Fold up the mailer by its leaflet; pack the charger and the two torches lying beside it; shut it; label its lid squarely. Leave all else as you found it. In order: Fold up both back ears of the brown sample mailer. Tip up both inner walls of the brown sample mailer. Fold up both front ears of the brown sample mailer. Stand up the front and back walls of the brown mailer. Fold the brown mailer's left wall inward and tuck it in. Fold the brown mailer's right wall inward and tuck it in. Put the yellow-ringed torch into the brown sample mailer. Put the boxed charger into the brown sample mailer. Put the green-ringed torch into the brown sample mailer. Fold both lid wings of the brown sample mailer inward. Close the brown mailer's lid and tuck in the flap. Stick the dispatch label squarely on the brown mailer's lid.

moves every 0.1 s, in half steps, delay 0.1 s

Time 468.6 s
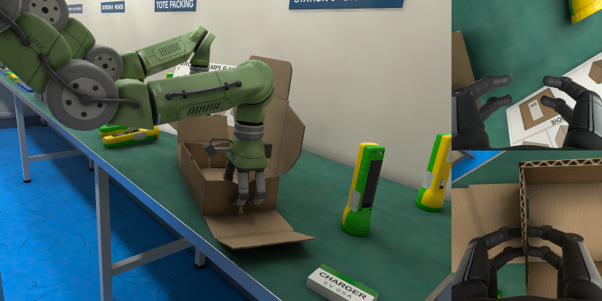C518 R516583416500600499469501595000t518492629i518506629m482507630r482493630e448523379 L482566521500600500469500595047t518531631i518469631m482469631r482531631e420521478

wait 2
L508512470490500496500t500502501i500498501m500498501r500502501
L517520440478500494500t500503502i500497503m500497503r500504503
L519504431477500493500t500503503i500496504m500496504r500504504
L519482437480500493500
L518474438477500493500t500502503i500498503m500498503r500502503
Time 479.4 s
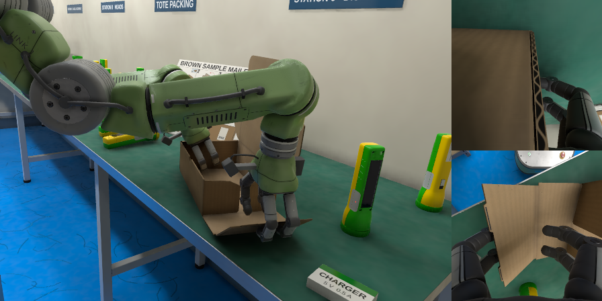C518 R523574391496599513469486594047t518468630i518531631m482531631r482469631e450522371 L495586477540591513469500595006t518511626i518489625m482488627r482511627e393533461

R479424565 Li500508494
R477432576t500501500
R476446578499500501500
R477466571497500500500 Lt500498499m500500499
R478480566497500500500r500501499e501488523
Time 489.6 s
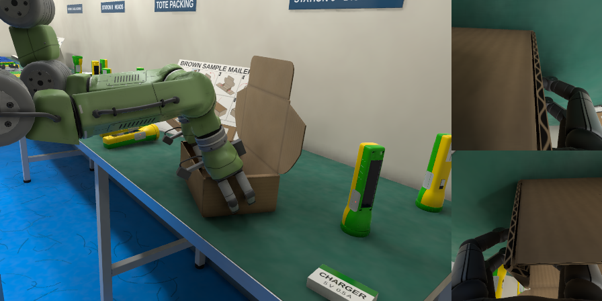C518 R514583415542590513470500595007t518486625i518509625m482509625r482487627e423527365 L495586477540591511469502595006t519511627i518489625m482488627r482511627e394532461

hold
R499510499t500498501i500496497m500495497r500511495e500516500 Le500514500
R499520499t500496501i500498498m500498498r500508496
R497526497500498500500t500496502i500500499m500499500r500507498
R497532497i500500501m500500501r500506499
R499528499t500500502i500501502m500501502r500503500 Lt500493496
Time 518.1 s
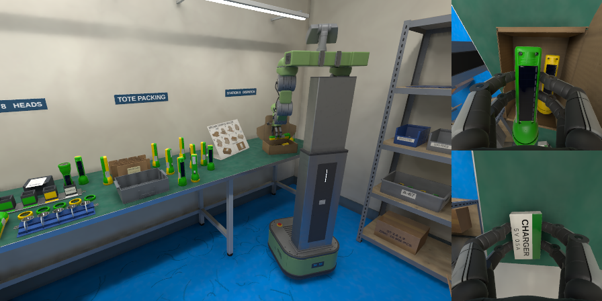C518 R719655769500600500434500575045t518469646i518530646m482530646r482470646e705574694 L615631725504598478481522596031t519524646i518477646m482476646r482524646e604574662

R496414495 L500576480485500496500
R492414487500496500500 L500572483488500496500
R479430467500480500500 L500560487494500498500
R464448444498464499500 L500548490
R452460424498452499500 L500544493
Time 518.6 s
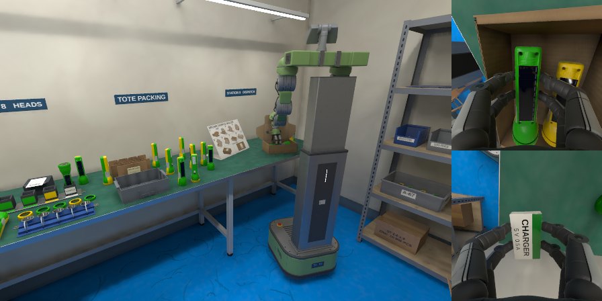C518 R715636762500600501424500565045t518469646i518530646m482530646r482470646e703576685 L616649722506595469482532593031t519524646i518477646m482476646r482524646e604578665

R448464416497448500500 L500540493
R444468414497446500500 L499522494
R444470414497446500500e482496424 L500506497e500504500
R444470414497446500500e490494460 Le500496503
R448472419497448500500
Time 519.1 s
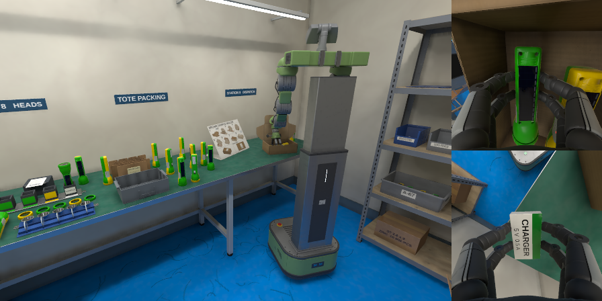C518 R701627740501600500402501522045t518469646i518530646m482530646r482470646e697578664 L616655721506595470482531593031t519524646i518477646m482476646r482524646e604579665

R466482448500466500500
hold
R498498496499498502500
hold
Lt499485495i500523492m500523492r500477492
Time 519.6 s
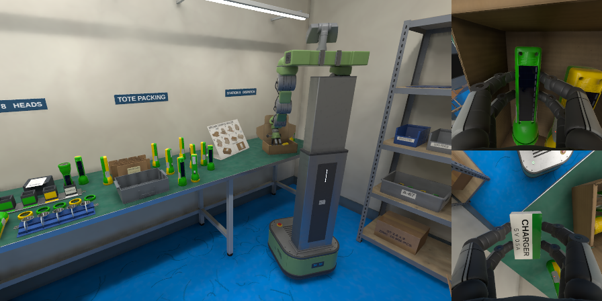C518 R697625734500600500400500507045t518469646i518530646m482530646r482470646e697578658 L616655721506595470482531593031t519524646i518477646m482476646r482524646e604579665

Lt500495499i500508498m500508498r500492498
Lt500501500i500499500m500499500r500501500
Lt500501500i500499500m500499500r500501500
Lt500501500i500499500m500499500r500501500
Lt500501500i500499500m500499500
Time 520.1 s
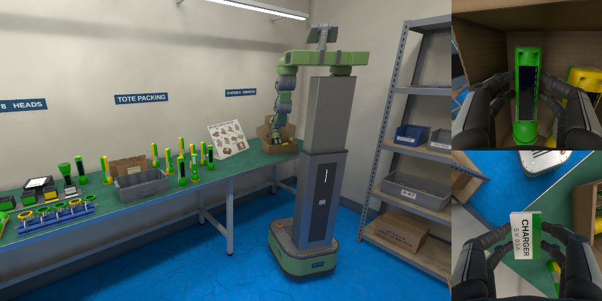C518 R697625734500600500400500507045t518469646i518530646m482530646r482470646e697578658 L616655721506595470482531593036t519527646i518474647m482474647r482527647e604579665

Lt500502500i500498500m500498500r500502500
L500500497t500503500i500497500m500497500r500503500
Lt500502500r500504500
Lr500502500
Lt500501500i500497500m500498500r500503500
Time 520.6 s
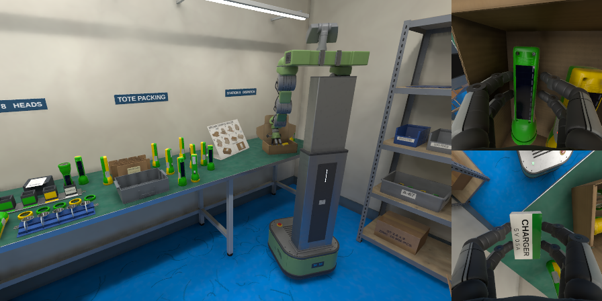C518 R697625734500600500400500507045t518469646i518530646m482530646r482470646e697578658 L616655721506595470482531593042t519529646i518471647m482471647r482530647e604579665

Lt500503500i500496500m500496500r500504500
Lr500505500
hold
L498492499t500502501i500498500r500504500
L498464503t500501501
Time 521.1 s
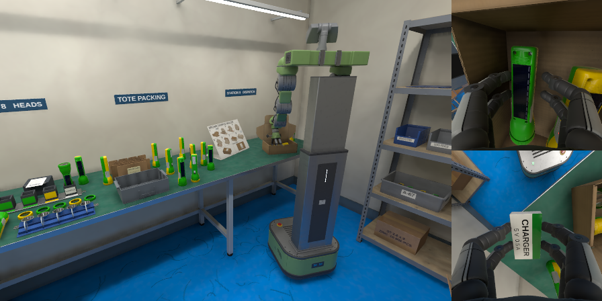C518 R697625734500600500400500507045t518469646i518530646m482530646r482470646e697578658 L616654721506595470482531593049t519533647i518467647m482467647r482534647e604579664

R492498497e498488499 L497434508t500501500r500501500e500496503
R455498494500496500500 L494418511503500500500r500499500
R414498491500490500500 L488414509509500502500r500498500
R394498491500488500500 L478410506518500503500
R390498491502488501500 L465410504525500503500t500498500i500502500m500502500r500497500
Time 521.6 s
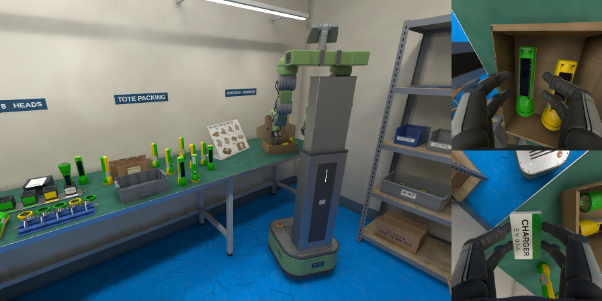C518 R681625733501600500400501501045t518469646i518530646m482530646r482470646e694577658 L613633724505597478482523596051t519533647i518467647m482467647r482534647e603577661

R391498489502490501500 L442426487525500503500t500497499i500505499m500505499r500496499
R393498490500490503500 L423442470522500501500t500492499i500511498m500511498r500490498
R393498490499488502500 L413452460518500499500t500499500i500501500m500501500r500499500
R393498493499488502500 L408456457518500499500t500494499i500507499m500507499r500492499
R393498493500488503500 L406460455518500499500t500499501i500499501m500499501r500500501
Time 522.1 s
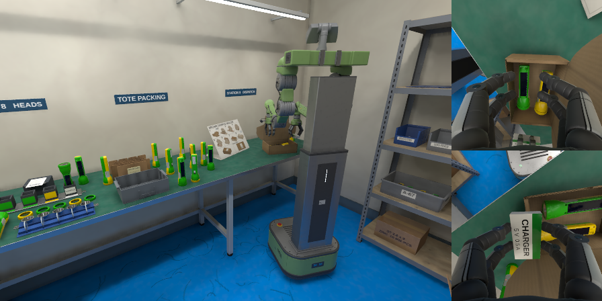C518 R652625731501600499400501491045t518469646i518530646m482530646r482470646e687577664 L593617718505600499481502598039t519528646i518473646m482473646r482528646e598577645

R394498491500488503500 L409460455518500499500t500497500i500505500m500505500r500496500
R397500491500488503500 L409458455518500499500t500491498i500513497m500513497r500488497
R402508492500490503500 L417460458517500500500t500499500i500502500m500502500r500498500
R416530495502494501500 L446476472512500501500i500497501m500496501r500502501
R434552498 L481492489i500493502
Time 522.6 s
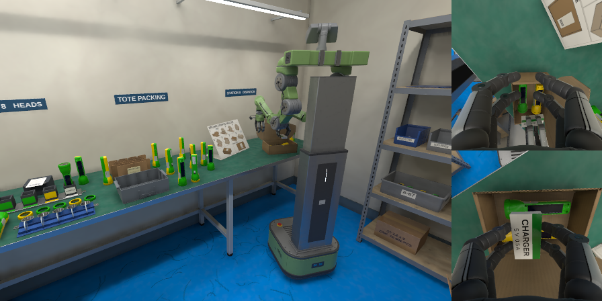C518 R625628729501600500402501481045t518469646i518530646m482530646r482470646e675576671 L572608708507599516481486597029t519524646i518479646m482479646r482522646e596577634

R454566501500498503500 Lm500496501
R472568501
R487560500
R497548498
R502528497
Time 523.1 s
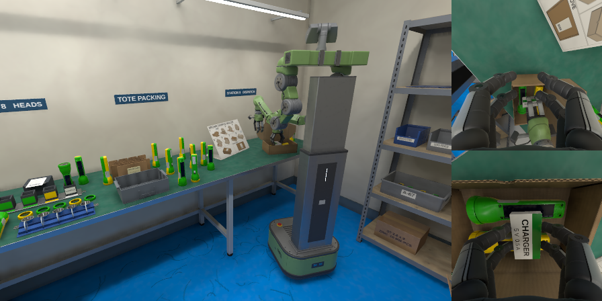C518 R617645729500600499402500481045t518469646i518530646m482530646r482470646e671578673 L571608708507599515481486597034t519525646i518475647m482475647r482525646e596577634

hold
hold
hold
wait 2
R503498500 L503498500
R504498501
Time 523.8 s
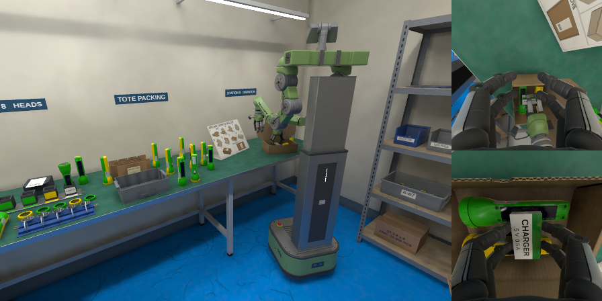C518 R618646729500600500402499481045t518469646i518530646m482530646r482470646e671579673 L571608708507599515481486597034t519525646i518475647m482475647r482525646e596577634

hold
hold
hold
R502500497t500504499i500493499m500493499r500507499e499502502 L521474535501500496500i500502500m500502500r500499500e490474530
R502500497501500498500t500499500i500499500m500499500r500501500e500504500 L537450575500502490500t500495499i500508498m500508498r500493498e482450564
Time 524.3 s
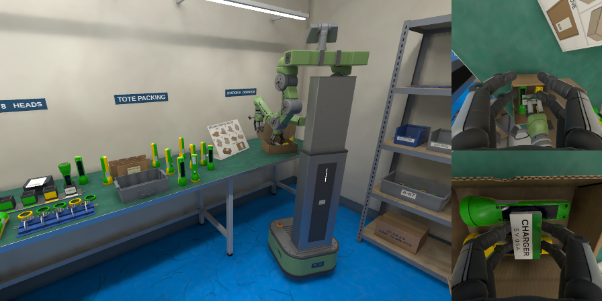C518 R618646729500600500402500481045t518469646i518530646m482530646r482470646e671579673 L573606711508598515481486597034t519525646i518475647m482475647r482525646e595575636

R501500498i500501500m500501500r500499500e497504500 L530448597496502489500t500498500i500502500m500502500r500498500e477436592
L519460606488500489500t500498499i500504499m500504499r500497499
Rt500499500i500501500m500501500r500499500 L511466613484500491500t500491498i500513496m500513496r500487497
R503494500t500499500r500500499e499502502 L509470606485500494500t500500501i500500501m500500501r500501500e475430618
R504464498t500494500i500506500m500506500r500494500 L504480565492500497500t500494499i500508498m500508498r500492498
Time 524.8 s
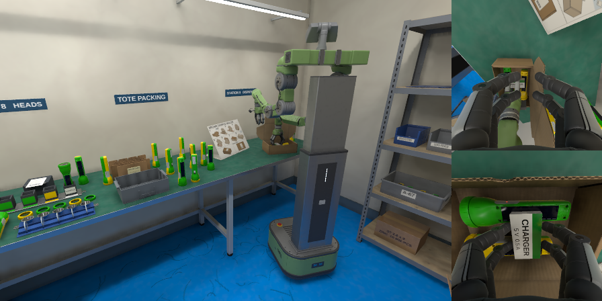C518 R618646729500600500402500481050t518467646i518532646m482532646r482467646e671580673 L578596739517598504481500598015t519518645i518486644m482486644r482515644e588557666

R507434498t500497500i500503500m500503500r500497500 L503490520t500502501i500494502m500494502r500505502
R508418493t500498500i500504500m500503500r500497500 Lt500501501
R510418493501498498500t500502500i500499500m500499500r500501500 Li500494502m500494502
R518428496506478495500t500504500i500494500m500495500r500505500 Lr500502501
R527440500513458490500t500502500i500498500m500498500r500502500
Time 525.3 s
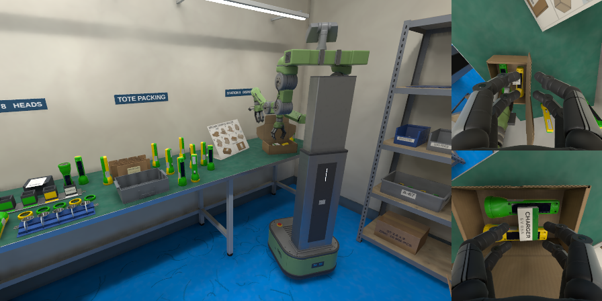C518 R620627729501600503403502474053t518465646i518534646m482535646r482465646e672578671 L578594741517598503481500598023t519520647i518481646m482481647r482519646e588555668

R533446502515448486500t500503500i500496500m500496500r500504500
R533446502516446485500t500510498i500486497m500486497r500514497
R533446499518446486500t500505500i500496500m500496500r500504500
R534444498518446486500t500505499i500493499m500493499r500507499 L502496497500500500500
R535444496518446486500t500511497i500485496m500484496r500515496
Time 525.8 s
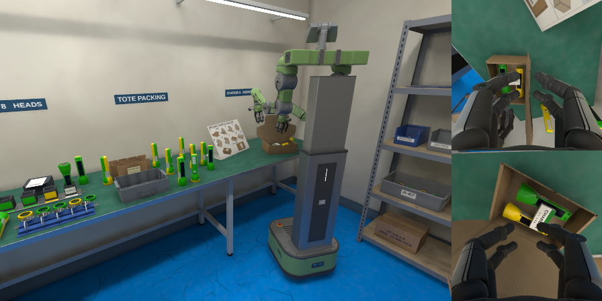C518 R629612730507597521428520433037t518473646i518525646m482526646r482474646e677576665 L578595742518598503481500598023t519520647i518480647m482480647r482520647e588555669

R536444499518446486500t500503501i500498501m500497501r500503501 L502498497
R534446501518446486500t500499502i500503502m500503502r500497502
R534448501517448488500t500501501i500498501m500498501r500502501
R534446501517446488500t500501501i500500501m500500501r500500501
R534446501520446487500t500502499i500497499m500497499r500503499
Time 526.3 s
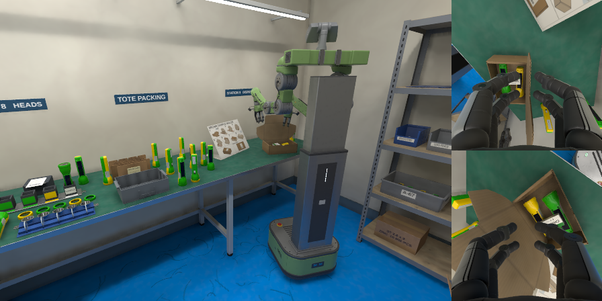C518 R638597731502592540472539412024t518479646i518519646m482519646r482481646e685574657 L578595742518598503481500598023t519520647i518480647m482480647r482520647e588555669

R534446501520448487500t500510497i500486495m500486495r500514495
R530446503518450489500t500504501i500496501m500496501r500503501
R513444510520456490500t500502501i500499502m500499502r500501502
R490444520523468492500t500501502i500501503m500501503r500499503
R457444535527482497500t500504501i500498501r500502501
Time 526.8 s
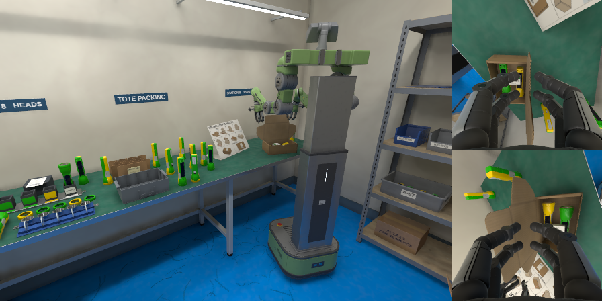C518 R642582734490583555513556418015t518483646i518514647m482514647r482485647e691574652 L578594742517598503481500598023t519520647i518480647m482480647r482520647e588555669

R430444550528494503500t500505500i500496500m500496500r500504500
R427456558524500505500t500503499i500495499m500495499r500504499
R437470565519502504500t500507497i500489496m500489496r500511496
R454486573t500502500i500499500m500499500r500502500
R469496572t500502500i500498499m500498499r500502499
